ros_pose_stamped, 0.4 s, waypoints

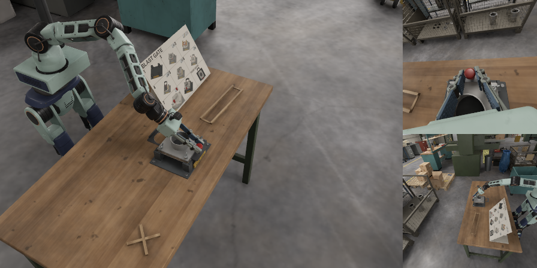R 834 -46 101, 70 18 -69, 25 -97 0, 29. Base. Camera 1296 -865 1140, -33 61 -72, 89 47 -1
pose: {position: {x: 0.8337, y: -0.0460, z: 0.1009}, orientation: {x: -0.911, y: -0.119, z: -0.393, w: 0.049}}
gripper: {position: 0.0286}
base: {forward: 0.0000, left: 0.0000, turn_left: 0.000}

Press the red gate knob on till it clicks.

pose: {position: {x: 0.8328, y: -0.0457, z: 0.1008}, orientation: {x: -0.911, y: -0.118, z: -0.393, w: 0.049}}
gripper: {position: 0.0013}
base: {forward: 0.0000, left: 0.0001, turn_left: 0.000}
